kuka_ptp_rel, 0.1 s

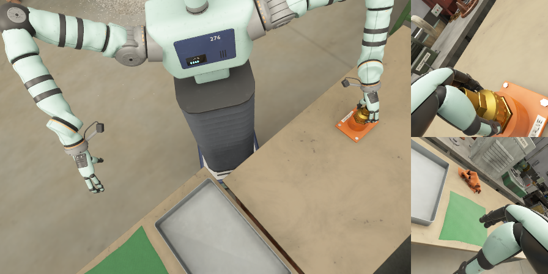R joints -2 133 -20 125 91 -20 51, 377 -413 341, 0 0 -100, 100 0 0, 81, tips 13 -10 103, 18 89 104, 3 90 105. L joints -36 96 -21 103 -20 -12 123, 242 560 96, 0 0 -100, -98 -18 0, 51, tips 12 -6 105, 18 -69 105, 3 -70 106. Torso joints 371. Base. Camera 692 11 1112, -43 -8 -90, 15 98 -16

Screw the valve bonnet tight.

R: PTP_REL {A1 -0.14, A2 -0.05, A3 0.20, A4 -0.05, A5 0.02, A6 -0.11, A7 0.06}
L: PTP_REL {A1 1.50, A2 -4.56, A3 4.21, A4 -5.20, A5 -8.34, A6 15.80, A7 -12.46}
L: GRIP(35.1)
L: SET_thumb({thumb_x 0.8, thumb_y -8.1, thumb_z -0.9})
L: SET_index({index_x 0.6, index_y 3.6, index_z 0.0})
L: SET_middle({middle_x 0.2, middle_y 2.7, middle_z -0.5})
